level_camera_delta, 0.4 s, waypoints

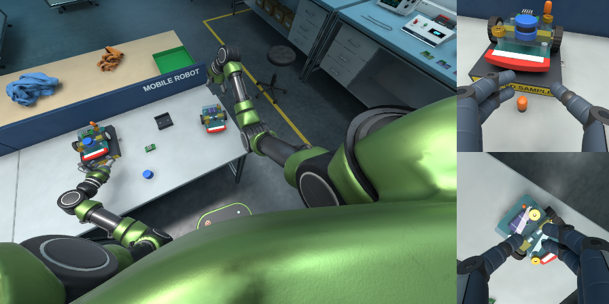R -60 610 641, 0 100 0, 90 0 -44, 23, tips 0 -21 145, 12 20 146, -12 20 146. L -618 691 280, -49 45 75, 84 0 55, 43, tips 0 31 145, 12 -30 146, -12 -30 147. Base. Camera 1633, 0 90 43, 100 0 0

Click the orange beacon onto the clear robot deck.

R500500500500500500501t500500500i500499500m500500500 L488520497501498501499t500500500i500500500m500500500 B500500500
